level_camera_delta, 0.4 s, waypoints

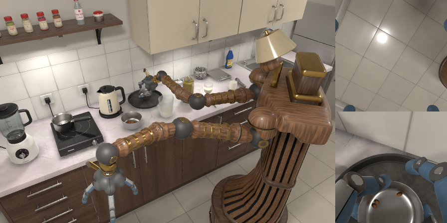R -233 1062 1839, -60 63 48, 79 54 28, 73, tips 0 -14 179, 44 0 186, 5 79 186, -79 -7 185. L -272 948 693, -12 99 7, -25 -10 96, 195, tips 0 110 179, 110 0 179, 0 -110 179, -110 0 179. Camera 1174, -1 58 81, 100 2 0

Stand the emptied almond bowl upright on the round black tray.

R500534506500501502485i500500500m491487500r513510500 L500500500
